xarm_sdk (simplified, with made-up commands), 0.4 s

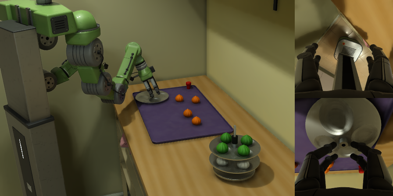R 572 6 889, 31 -21 -93, 56 83 0, 34, tips 19 -25 147, 18 25 147, -18 25 146, -18 -25 147. L 344 194 901, 0 0 -100, 31 -95 0, 126, tips 18 74 147, 18 -74 147, -18 -74 147, -18 74 147. Base. Camera -632 -1531 1663, 55 74 -38, 78 -62 -6
right.set_servo_cartesian([571.8, 6.2, 889.4, -180.0, 22.1, 145.8])
right.set_gripper_position(230)
right.move_thumb(18.5, -25.1, 146.6)
right.move_index(18.4, 25.0, 146.8)
right.move_middle(-18.4, 25.4, 146.5)
right.move_ring(-18.4, -25.1, 146.7)
left.set_servo_cartesian([344.2, 194.1, 901.0, -180.0, 0.2, 17.8])
left.set_gripper_position(850)
left.move_thumb(18.4, 74.0, 146.6)
left.move_index(18.4, -74.1, 146.5)
left.move_middle(-18.4, -74.1, 146.5)
left.move_ring(-18.4, 74.1, 146.5)
base.move(0.0, 0.0, 0.0)

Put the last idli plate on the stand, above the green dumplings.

right.set_servo_cartesian([571.6, 6.2, 889.1, -180.0, 22.1, 145.8])
right.set_gripper_position(99)
right.move_thumb(18.5, -16.6, 146.7)
right.move_index(18.4, 17.1, 146.8)
right.move_middle(-18.4, 17.4, 146.5)
right.move_ring(-18.4, -17.7, 146.7)
left.set_servo_cartesian([344.0, 194.0, 901.0, -180.0, 0.2, 17.8])
